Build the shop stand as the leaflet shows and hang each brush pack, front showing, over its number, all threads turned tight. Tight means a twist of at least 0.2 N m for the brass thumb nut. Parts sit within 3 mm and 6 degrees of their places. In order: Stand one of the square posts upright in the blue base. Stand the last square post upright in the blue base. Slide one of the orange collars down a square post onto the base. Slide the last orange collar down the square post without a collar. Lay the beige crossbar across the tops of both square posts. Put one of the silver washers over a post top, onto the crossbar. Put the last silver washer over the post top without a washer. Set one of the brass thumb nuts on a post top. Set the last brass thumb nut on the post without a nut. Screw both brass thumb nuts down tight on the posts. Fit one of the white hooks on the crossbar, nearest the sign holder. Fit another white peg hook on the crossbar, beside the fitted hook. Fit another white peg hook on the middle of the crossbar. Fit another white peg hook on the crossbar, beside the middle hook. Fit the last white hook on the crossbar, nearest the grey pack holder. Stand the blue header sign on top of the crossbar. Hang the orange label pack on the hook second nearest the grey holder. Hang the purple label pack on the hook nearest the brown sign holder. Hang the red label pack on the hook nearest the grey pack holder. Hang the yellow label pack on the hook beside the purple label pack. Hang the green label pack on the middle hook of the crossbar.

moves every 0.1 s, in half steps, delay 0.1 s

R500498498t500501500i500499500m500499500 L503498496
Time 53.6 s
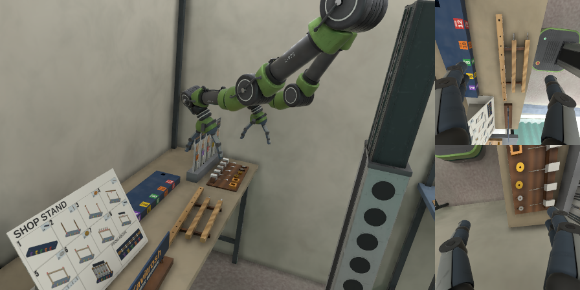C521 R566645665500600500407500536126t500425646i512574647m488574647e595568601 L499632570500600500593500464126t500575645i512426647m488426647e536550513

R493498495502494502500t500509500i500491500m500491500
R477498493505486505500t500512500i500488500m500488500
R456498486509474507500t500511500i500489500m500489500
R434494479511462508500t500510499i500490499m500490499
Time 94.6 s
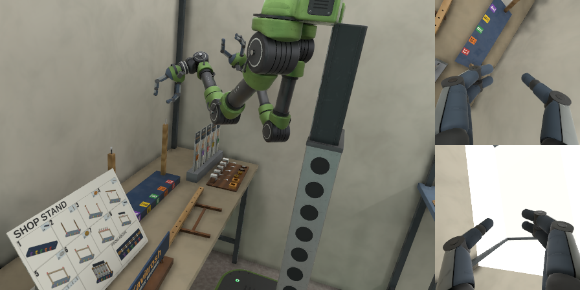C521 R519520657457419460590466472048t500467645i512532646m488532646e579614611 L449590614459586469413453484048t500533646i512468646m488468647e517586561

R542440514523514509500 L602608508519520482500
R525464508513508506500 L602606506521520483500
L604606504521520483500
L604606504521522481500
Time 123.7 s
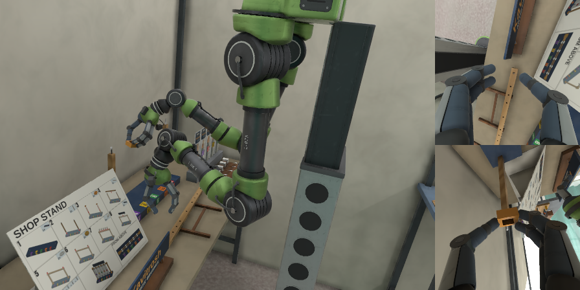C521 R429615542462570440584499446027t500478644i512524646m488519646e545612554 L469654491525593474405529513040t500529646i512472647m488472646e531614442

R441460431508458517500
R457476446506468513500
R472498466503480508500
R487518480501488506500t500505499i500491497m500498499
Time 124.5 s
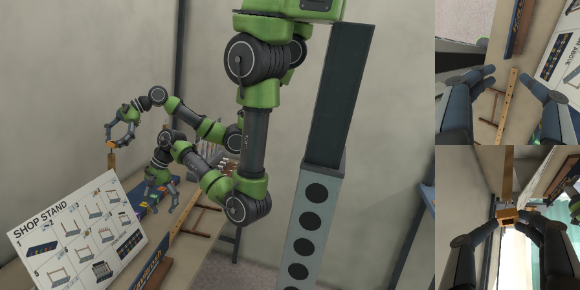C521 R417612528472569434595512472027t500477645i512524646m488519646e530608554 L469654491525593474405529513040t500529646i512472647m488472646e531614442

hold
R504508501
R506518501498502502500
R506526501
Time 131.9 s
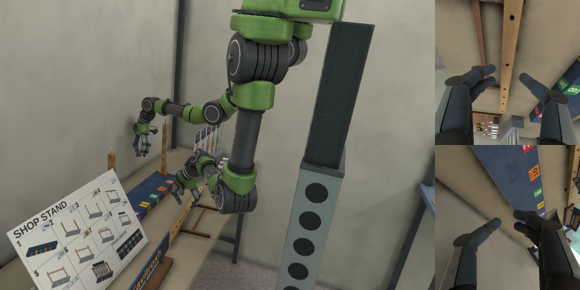C521 R424656612503590456566465434020t500481645i512518646m488518646e509590582 L485682549508598518403503525040t500529646i512472647m488472646e523614453

R522462616514548500500
R524464616518548504500
R531466613519544509500
R539468610520538513500
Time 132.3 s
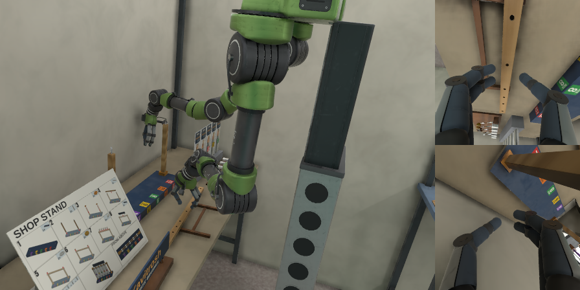C521 R428651633492593464545471416020t500481645i512518646m488518646e511589588 L485682549508598518403503525040t500529646i512472647m488472646e523614452

R552468606522532515500
R565468600522524517500
R576472593522518515500
R583472586524514517500
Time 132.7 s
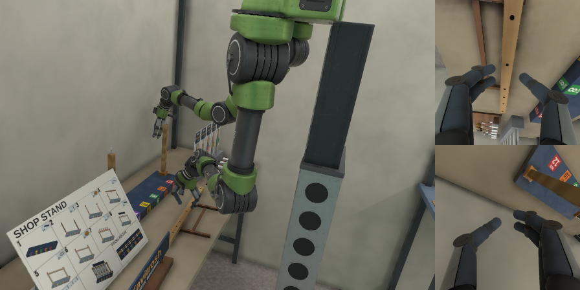C521 R437646652478595478531485406020t500481645i512518646m488518646e518593590 L485682549508598518403503525040t500529646i512472647m488472646e523614452

R588474579524512515500
R587474573522510515500
R578476561518510513500
R564480547515508510500
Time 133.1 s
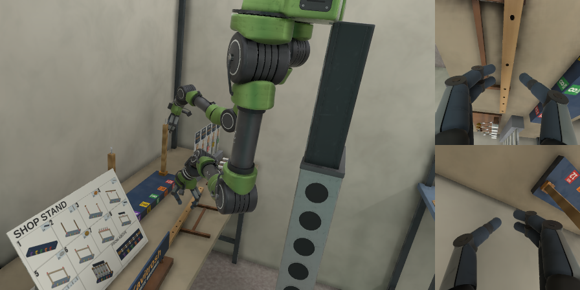C521 R451641666468594493525501403020t500481645i512518646m488518646e529599589 L485682549508598518403503525040t500529646i512472647m488472646e523614452

R544488530511506508500 L500500498
R524492515
hold
hold
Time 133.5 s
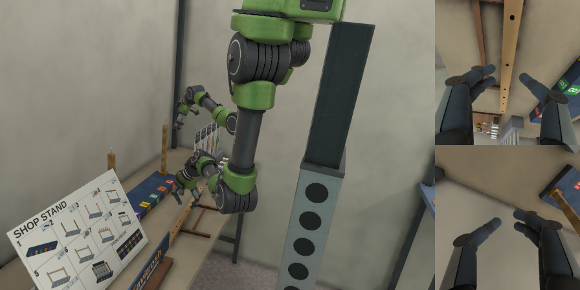C521 R458640672464593499521507403020t500481645i512518646m488518646e535602588 L485682549508598518403503525040t500529646i512472647m488472646e523614453

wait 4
R501496496
hold
hold
hold
L503512496
L503526494
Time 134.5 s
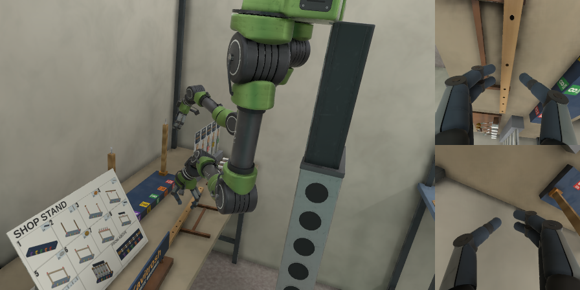C521 R458639672464593499521507403020t500481645i512518646m488518646e535602588 L485682549508598518403503525040t500529646i512472647m488472646e523614453

L503536494500500502500
L503536496
L503536496
L502534498
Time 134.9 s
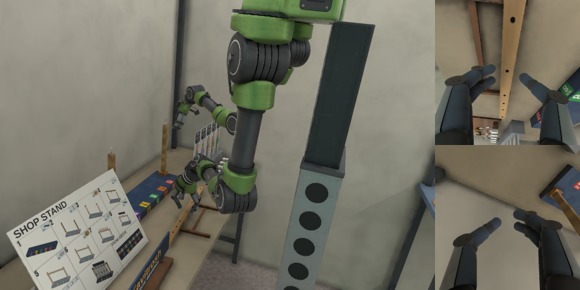C521 R458639672464593499521507403020t500481645i512518646m488518646e535602588 L486687548507598517403503525040t500529646i512472647m488472646e523614453

L500524498
hold
hold
Lt500496500i500505500m500504500
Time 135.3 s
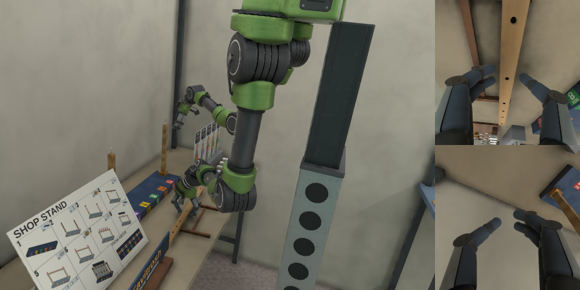C521 R458639672464593499521507403020t500481645i512518646m488518646e535602588 L486692548507598517403503525040t500529646i512472647m488472646e523614454

Lt500488500i500512500m500512500
Li500512500
Lt500494498i500505499m500504499
Lt500497500i500503500m500501500
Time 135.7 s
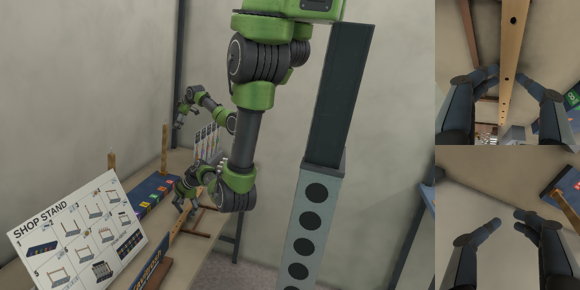C521 R458639672464593499521507403020t500481645i512518646m488518646e535602588 L486692548507598517403503525023t500520646i512480647m488480647e523614454

Lt500493497i500506498m500505498
Lt500485495i500512496m500512497
Lt500478490i500518493m500518494
L500496498t500478490m500518493
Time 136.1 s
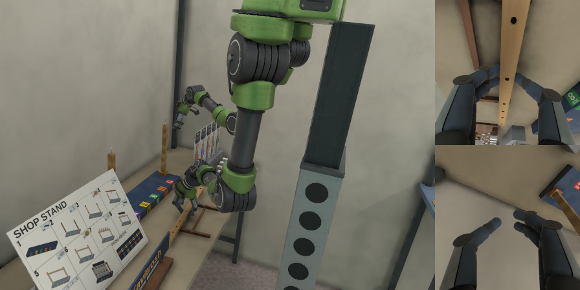C521 R458639672464593499521507403020t500481645i512518646m488518646e535602588 L486692548507598517403503525019t500518645i512482647m488482646e523614454

L500480498t500480491
L500462498t500481492m500517494
L502452498
L502450498
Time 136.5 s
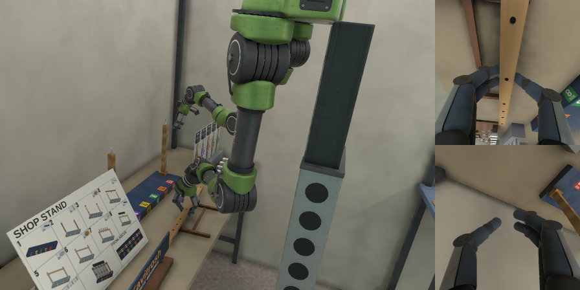C521 R458639672464593499521507403020t500481645i512518646m488518646e535602588 L486688548507598518403503525018t500517644i512482647m488482646e523614453

L502466498
L500480498t500482493m500516494
hold
hold
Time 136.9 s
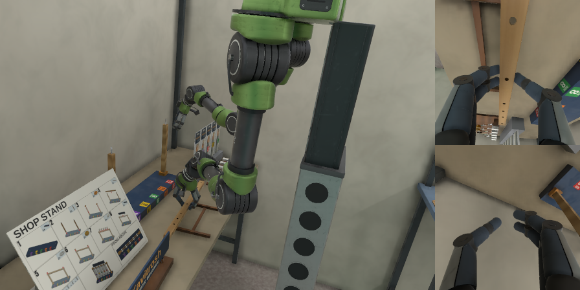C521 R458639672464593499521507403020t500481645i512518646m488518646e535602588 L486683548507598517403502525018t500517644i512482647m488482646e524614452

Li500516494
hold
L496490501
L484474510
L469452522
L453430532500498498500
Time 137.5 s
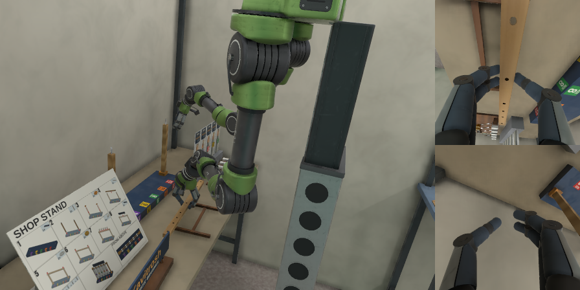C521 R458639672464593499521507403020t500481645i512518646m488518646e535602588 L485682549507598517403503525018t500517645i512482647m488482646e523614453

L440410542t500483493m500515494
L429394547500498498500
L424384550
L422380550500500498500
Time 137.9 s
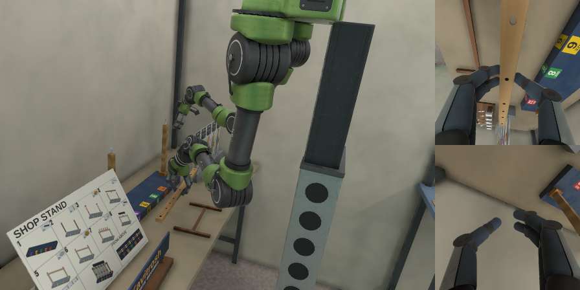C521 R458639672464593499521507403020t500481645i512518646m488518646e535602588 L475668556508598518403504524018t500517645i512482647m488482646e520614461

L423380548502500498500
L423376546503502496500
L426372540502506498500
L428370537504508499500
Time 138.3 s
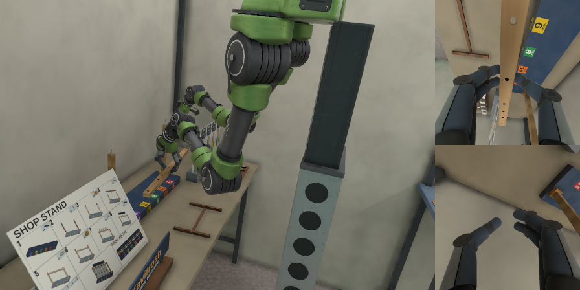C521 R458639672464593499521507403020t500481645i512518646m488518646e535602588 L462648564509598518403505524018t500517645i512482647m488482646e512610474

L429370531504510499500
L425370528502512500500
L424378526500510502500
L422390524497508504500
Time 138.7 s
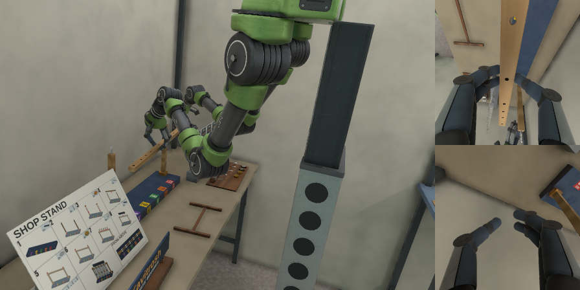C521 R458639672464593499521507403020t500481645i512518646m488518646e535602588 L449626571512597519405505529018t500517645i512482647m488482646e502603486

L429412520495504503500
L439432516495504503500
L454462510
L471494506
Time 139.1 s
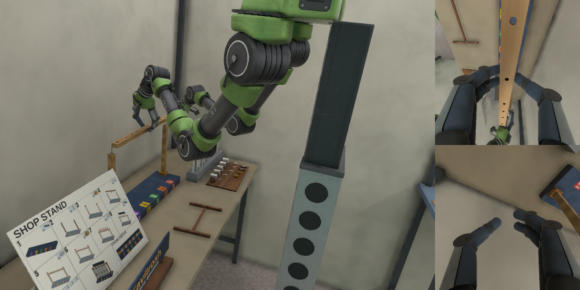C521 R458639672464593499521507403020t500481645i512518646m488518646e535602588 L437610575511598517406505533018t500517645i512482647m488482646e491594496

L484512502500500502500
hold
hold
hold
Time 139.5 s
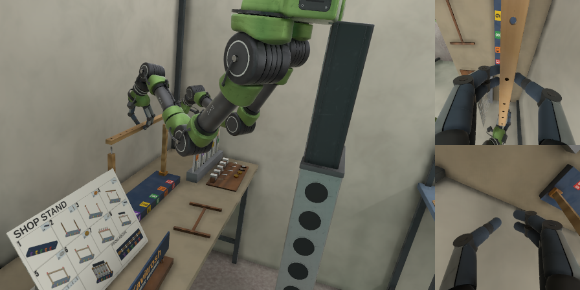C521 R458639672464593499521507403020t500481645i512518646m488518646e535602588 L432610576510598516406504534018t500517645i512482647m488482646e489592498

hold
L503498496498500500500
L503498496496500499500
hold
hold
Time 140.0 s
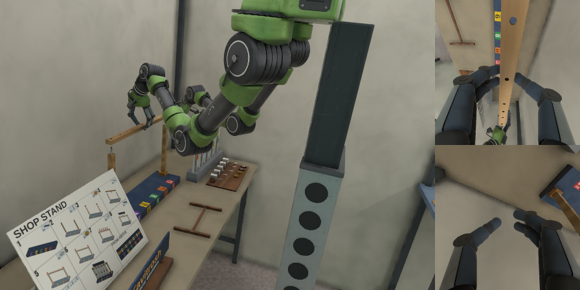C521 R458639672464593499521507403020t500481645i512518646m488518646e535602588 L432610576510598515406504533018t500517645i512482647m488482646e489592498

hold
L503504496
L503512496
L503518496
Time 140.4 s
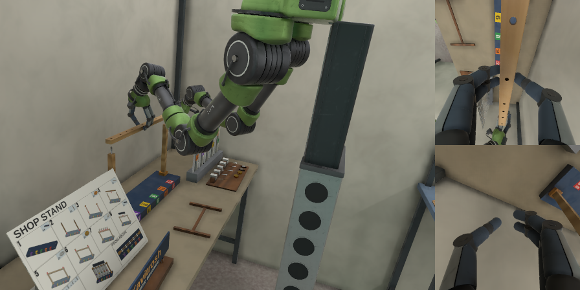C521 R458639672464593499521507403020t500481645i512518646m488518646e535602588 L432611576510599514406505533018t500517645i512482647m488482646e489592498

L503518496
L503516496
L503516496
L500516498
